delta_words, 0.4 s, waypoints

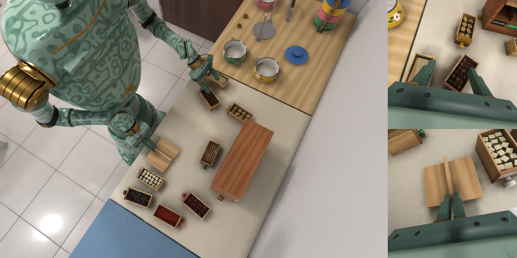R -211 1060 316, 54 75 -39, -59 0 -81, 7. L 63 995 604, 57 73 -37, -55 -1 -84, 73. Base. Camera 1090, -2 93 36, 100 2 0

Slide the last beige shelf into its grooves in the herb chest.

R right 73 up 44 near 19 tipnear 3 ccw 2 tipright 5 close 7 L left 23 down 25 away 99 cw 2 B500500500
